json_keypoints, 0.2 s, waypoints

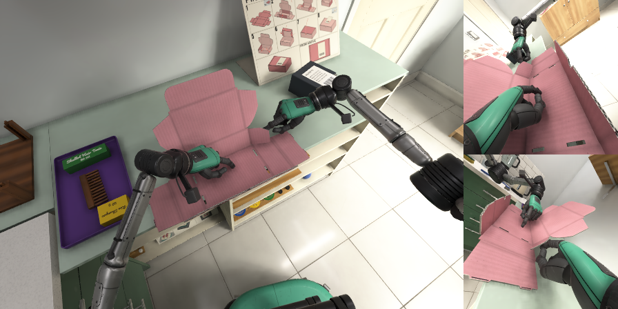R 626 -55 910, 1 41 -91, 3 91 41, 0, tips 33 78 94, 29 109 121, 6 40 64, -10 38 59, -22 37 54. L 514 179 905, 4 -7 -100, -48 87 -8, 0, tips 33 -78 94, 29 -110 121, 6 -40 64, -10 -37 59, -22 -38 54. Base. Camera 207 172 1464, 55 -9 -83, -21 -98 -3
{"right": {"points": [625.1, -103.7, 1020.2, 625.5, -64.2, 906.4, 626.1, -46.0, 914.5], "thumb": [32.9, 77.9, 94.5], "index": [28.6, 109.4, 121.2], "middle": [5.7, 40.2, 64.3], "ring": [-9.6, 38.1, 59.1], "little": [-22.1, 37.3, 54.2]}, "left": {"points": [508.7, 186.6, 1024.8, 509.0, 187.4, 904.4, 518.6, 169.9, 906.0], "thumb": [33.1, -78.5, 93.9], "index": [29.2, -110.0, 121.4], "middle": [5.6, -40.3, 64.0], "ring": [-9.8, -37.4, 58.9], "little": [-22.2, -37.8, 54.0]}, "base": [0.0, 0.0, 0.000]}

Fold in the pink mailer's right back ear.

{"right": {"points": [575.3, -40.8, 1051.8, 576.8, -27.2, 932.2, 581.5, -8.2, 936.0], "thumb": [32.9, 77.8, 94.4], "index": [29.2, 110.0, 120.8], "middle": [5.5, 40.5, 64.5], "ring": [-9.5, 37.2, 59.6], "little": [-22.2, 37.9, 54.9]}, "left": {"points": [507.5, 184.2, 1009.2, 504.1, 192.0, 889.1, 513.5, 174.4, 889.3], "thumb": [33.1, -78.4, 94.0], "index": [28.3, -81.1, 126.8], "middle": [5.7, -40.6, 64.2], "ring": [-9.8, -37.2, 59.1], "little": [-22.1, -37.8, 54.0]}, "base": [0.4, 0.2, 0.000]}
